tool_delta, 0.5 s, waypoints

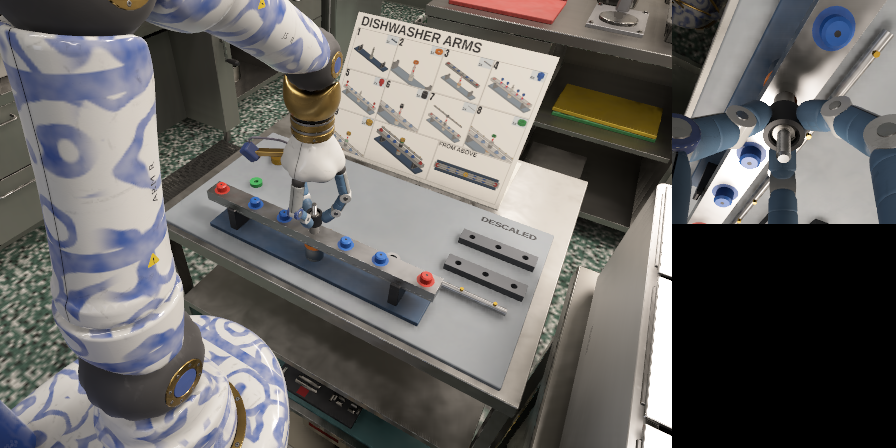R -22 482 537, 1 100 0, 52 0 86, 19, tips 0 -17 146, 15 9 146, -16 8 146. Base. Camera 598, 2 68 73, 100 -3 0

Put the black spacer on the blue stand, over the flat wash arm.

R500500520500500500501t500499500i501500500m499501500 B500500500
